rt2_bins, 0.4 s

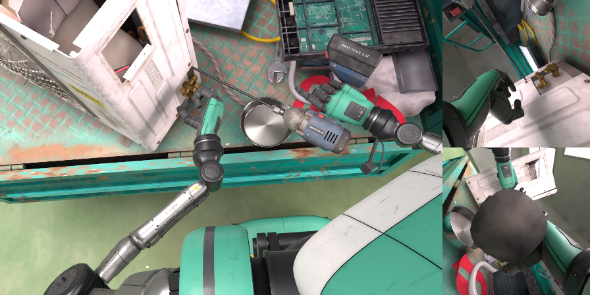R 463 -45 820, 68 33 -65, 14 81 57, 67, tips 16 -8 123, 15 105 123, 6 43 75, -9 36 73, -20 34 71. L 479 267 857, 74 65 -15, -66 75 1, 10, tips 17 -29 106, 18 -65 107, 6 -43 74, -10 -40 66, -22 -39 60. Camera 112 175 1632, 29 3 -96, -7 -100 -5

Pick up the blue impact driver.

0 130 129 130 128 128 128 70 128 128 128 128 128 128 128 128 128 128 128 128 128 128 128 128 128 128 128 128 128 227 128 128 128 128 128 128 128 128 128 128 128 128 128 128 128
